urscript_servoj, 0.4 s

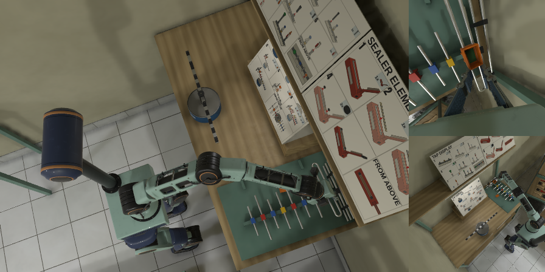R joints 3 58 -32 57 34 45 58, 770 -243 146, 42 -17 -89, 90 2 43, 25. Torso joints 387. Base. Camera 370 -372 1782, 0 33 -94, 94 -32 -11
servoj([0.0477, 1.0143, -0.5593, 0.9972, 0.5919, 0.7784, 1.0044])
rq_move(210)
set_torso([0.387])
set_base([0.000, 0.000, 0.0000])

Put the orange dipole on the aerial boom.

servoj([-0.0372, 0.8624, -0.5486, 1.1509, 0.5560, 0.7839, 0.9407])
rq_move(255)
set_base([0.000, 0.000, 0.0001])
